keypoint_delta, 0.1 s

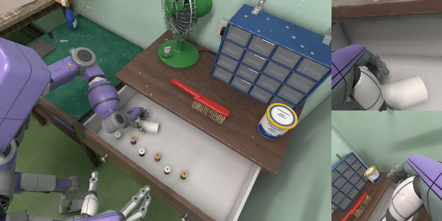R -64 498 140, 23 40 89, 96 3 -26, 96, tips 15 -12 123, 21 106 124, 4 106 125, -13 107 122. L -36 929 550, 46 89 -1, -12 5 -99, 67, tips 15 -6 125, 21 -88 125, 4 -88 125, -13 -89 122. Camera 982, 6 83 56, 100 -7 0

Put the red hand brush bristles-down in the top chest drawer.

R500500500 L500452496497499494506496502t500500500i500500500m500500500r500500500
